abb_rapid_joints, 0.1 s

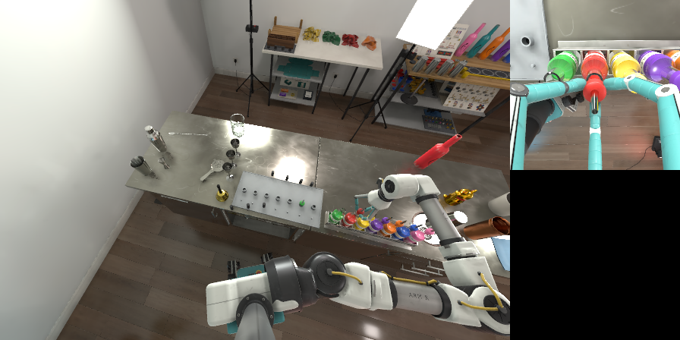R joints 85 116 -88 110 -89 87 -40, 238 -570 233, 0 0 -100, -82 -57 0, 23, tips 0 -19 198, 16 9 199, -15 9 199. Torso joints 542. Base. Camera 35 -25 1150, 49 -8 -87, -17 -98 -1
MoveAbsJ [85.0,115.9,-87.7,110.4,-89.0,87.2,-40.0], vmax, fine, tool0;
g_MoveTo 23.4;
Set_thumb [0.0,-19.0,198.3];
Set_index [15.9,9.2,198.6];
Set_middle [-14.6,8.6,198.9];
Set_torso [541.9];
Set_base [0.0,0.0,0.0];

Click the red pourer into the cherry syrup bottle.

MoveAbsJ [84.5,115.8,-89.2,110.5,-89.6,85.3,-39.7], vmax, fine, tool0;
g_MoveTo 8.3;
Set_thumb [0.0,-2.2,193.3];
Set_index [-4.5,-3.2,190.2];
Set_middle [5.9,-4.3,190.0];
Set_torso [537.8];
